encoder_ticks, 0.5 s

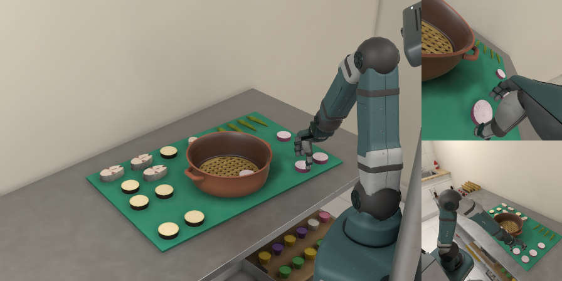R joints 47 11 137 -5 0, 365 -308 45, 0 0 -100, 68 -74 0, 67, tips 15 6 125, 21 87 125, 4 87 125. Torso joints 586. Base. Camera -178 1218 1080, 43 -74 -52, -86 -50 0
2586,2173,3609,1989,2049,67,15,6,125,21,87,125,4,87,125,586,0,0,2048

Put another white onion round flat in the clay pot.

2586,2206,3616,1950,2048,49,15,14,125,21,78,125,4,78,125,586,0,0,2048
